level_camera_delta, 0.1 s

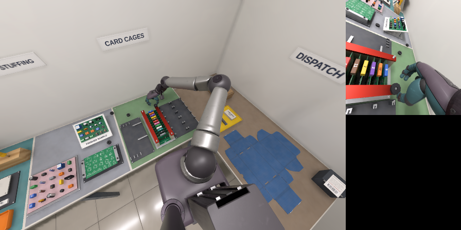R -156 724 583, 0 100 0, -100 0 -1, 40, tips 11 19 124, 23 73 125, 6 73 125, -10 40 66, -21 39 60. Base. Camera 824, 0 84 55, 100 0 0

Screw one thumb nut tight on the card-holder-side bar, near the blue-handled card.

R498500470500500500499t504502500i500500499m500500500r500500500l500500500 B500500500
